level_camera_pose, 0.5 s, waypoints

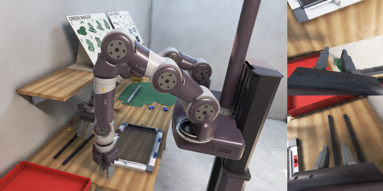R -284 629 795, -26 74 -62, -93 -1 37, 35. L -122 606 549, 0 100 0, 76 0 -65, 35. Base. Camera 681, 2 44 90, 100 -4 0
R429657449474574438407499537035 L470651387500600500576500435035 B500500500

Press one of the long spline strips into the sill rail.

R431665450475574438407500537035 L470652387
